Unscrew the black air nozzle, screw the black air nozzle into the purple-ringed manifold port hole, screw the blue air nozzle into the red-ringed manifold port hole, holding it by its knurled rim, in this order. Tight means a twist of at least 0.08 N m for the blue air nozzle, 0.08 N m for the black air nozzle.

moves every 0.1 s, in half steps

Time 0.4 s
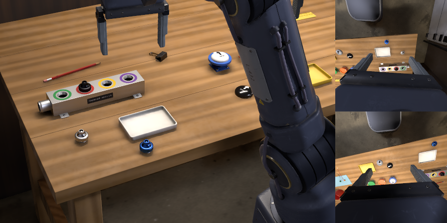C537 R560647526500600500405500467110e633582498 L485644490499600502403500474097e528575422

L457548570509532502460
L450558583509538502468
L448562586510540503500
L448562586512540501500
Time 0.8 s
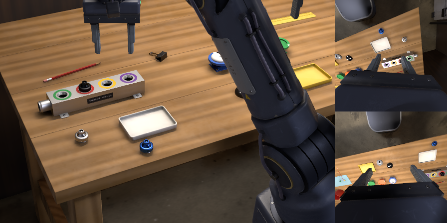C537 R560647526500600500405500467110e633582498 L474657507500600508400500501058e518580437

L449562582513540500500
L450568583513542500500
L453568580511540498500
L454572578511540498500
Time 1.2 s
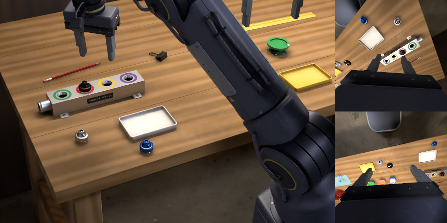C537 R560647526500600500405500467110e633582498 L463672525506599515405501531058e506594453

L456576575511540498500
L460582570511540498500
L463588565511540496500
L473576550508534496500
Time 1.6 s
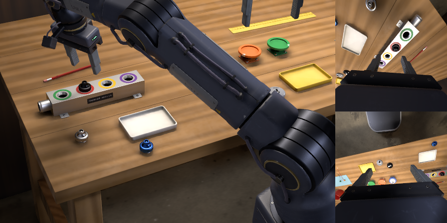C537 R560647526500600500405500467110e633582498 L454690540514597519418501558058e496617467

L487554528507522498500
L496528512506512499500
L500508503
hold
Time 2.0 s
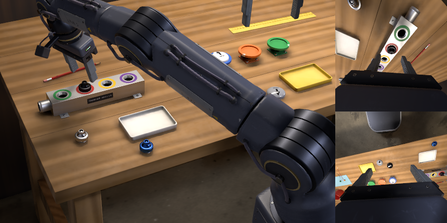C537 R560647526500600500405500467110e633582498 L452696543517596520423500564058e494627472

hold
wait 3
L504496498
L504494498
hold
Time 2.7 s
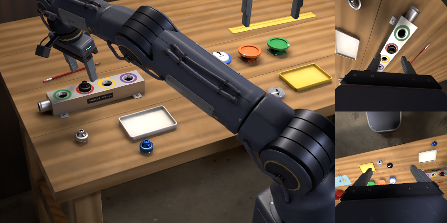C537 R560647526500600500405500467110e633582498 L452696543517597520423500564058e494627472

L504496498
hold
hold
L501504498500500500485
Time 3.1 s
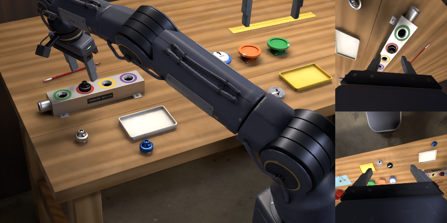C537 R560647526500600500405500467110e633582498 L452696543517596520423500564058e494627472

L501512498
L501522498
L502528497
L504530498
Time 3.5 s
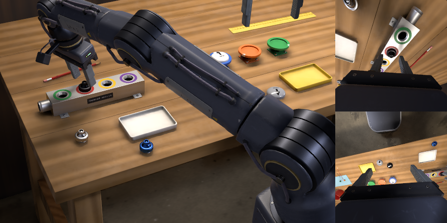C537 R560647526500600500405500467110e633582498 L452701542517596520423500564043e493629472

L503528500
L503522500
L501512498
L504504498
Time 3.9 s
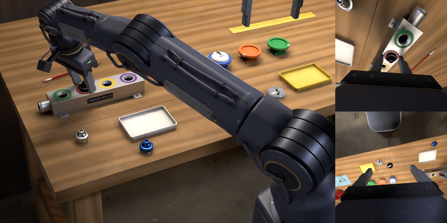C537 R560647526500600500405500467110e633582498 L452706543517596520423500564043e493631472

hold
hold
hold
L501498498499500502482
L501498498499496502500
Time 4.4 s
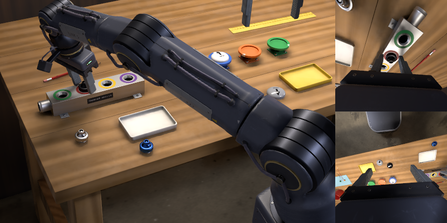C537 R560647526500600500405500467110e633582498 L452706542516597520423500564043e493631472

L503498500500482500500
L503496500500462500500
L501496498500440500500
L501496498500424500500
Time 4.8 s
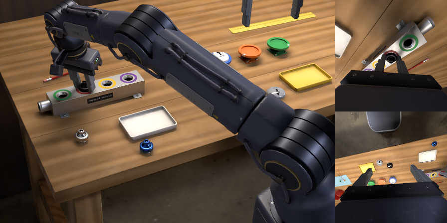C537 R560647526500600500405500467110e633582498 L452706543509597524406500534031e493626470

L501496498500418500500
L501496498500416500493
L501496498500414500504
L501496498500416500500
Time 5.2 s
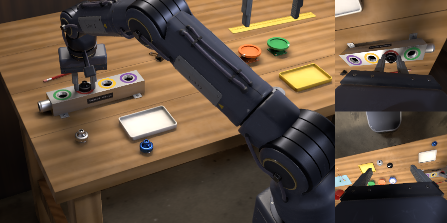C537 R560647526500600500405500467110e633582498 L452706543495597525402500480031e499616471

L501496498500414500500
L501496498500416500500
L501496498500416500500
L501496498500418500500
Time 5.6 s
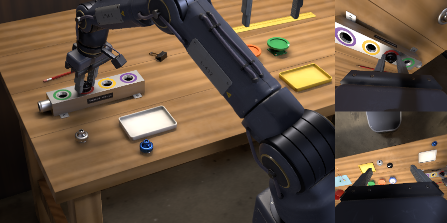C537 R560647526500600500405500467110e633582498 L452706543480597515440500420031e508613479

L501496498500418500500
L501496498502416501500
L501496498502414501500
L501496498500416500500
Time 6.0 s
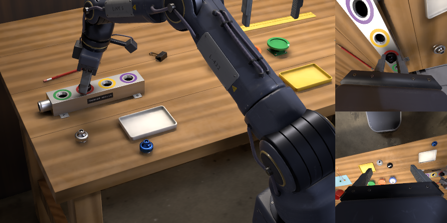C537 R560647526500600500405500467110e633582498 L451706542475597500499500400031e515617487

L501496498500414500500
L501496498500420503500
L501496498500434503500
L501496498502454501500
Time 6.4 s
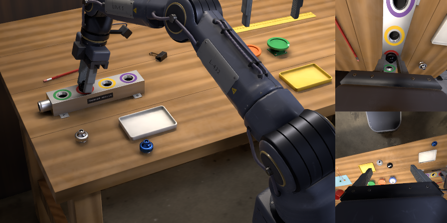C537 R560647526500600500405500467110e633582498 L452706542478597487551499414031e516628493

L501496498502474501500
hold
L501496498500498500500
hold
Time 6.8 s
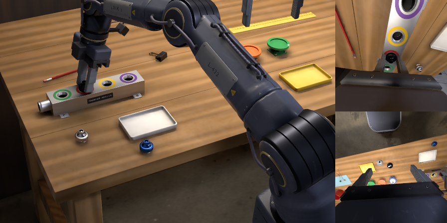C537 R560647526500600500405500467110e633582498 L452706542479597485557499418031e515631494

hold
L501496498500502500510
L501496498500508500500
L500496500502526501500
L503498500500546500500
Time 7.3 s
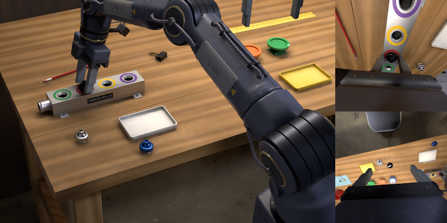C537 R560647526500600500405500467110e633582498 L451706542478597487550500413041e515628493

L504498498500572500500
L502498497500596500500
L503496500500606500500
L504498501500604500500
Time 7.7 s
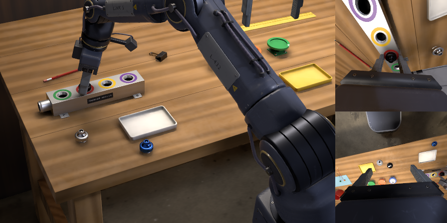C537 R560647526500600500405500467110e633582498 L451706542475597503487500401041e514617487

L503498500500604500500
L503498500500604500500
L503498500500606500500
L504498498500606500500
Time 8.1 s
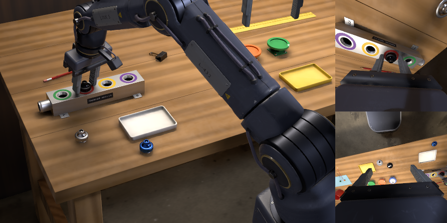C537 R560647526500600500405500467110e633582498 L452706543485597520420500440041e505613476

L504496498500606500500
L504496501500606500500
L504498501500606500500
L504500498500602500500
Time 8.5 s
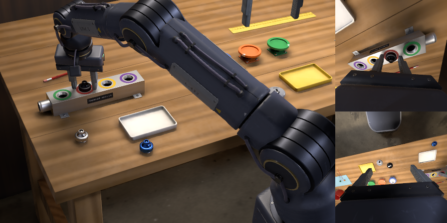C537 R560647526500600500405500467110e633582498 L452706543504597525401500515041e495621470

L502500497500584500500
L504498498500562500500
L504498498500540500500
L504498498502522501500
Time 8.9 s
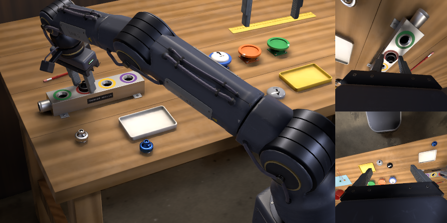C537 R560647526500600500406500467110e633582498 L452706543516597520420500560041e493631472

L504498498502510501500
hold
hold
L503498500500500500485
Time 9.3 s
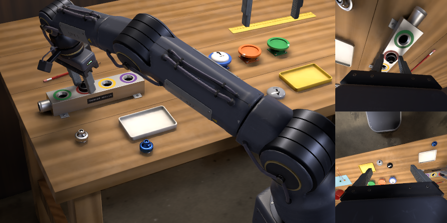C537 R560647526500600500405500467110e633582498 L452706543516597520423500564041e493631472

L503498500500496500500
L503496500500482500500
L501496498500464500500
L501496498500442500500
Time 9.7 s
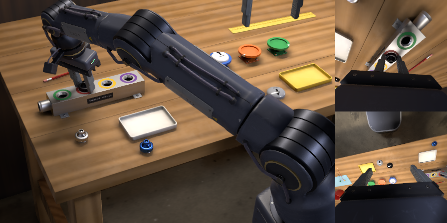C537 R560647526500600500405500467110e633582498 L452706543514597522415500553031e493629471

L501496498500422500500
L501496498500416500500
L501496498500416500492
L501496498500416500500
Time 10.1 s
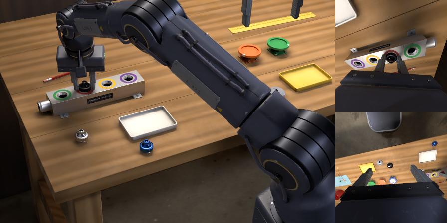C537 R560647526500600500405500467110e633582498 L452706543497597526401500487031e497618470

L501496498500416500500
L501496498500416500500
L501496498500416500500
L501496498500414500500
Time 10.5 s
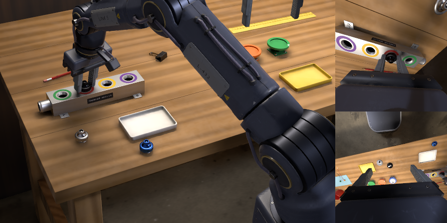C537 R560647526500600500405500467110e633582498 L452706543482597518428500431031e505613476

L502496497500416500500
L502496497500416500500
L502496497500416500500
L502496497500418500500
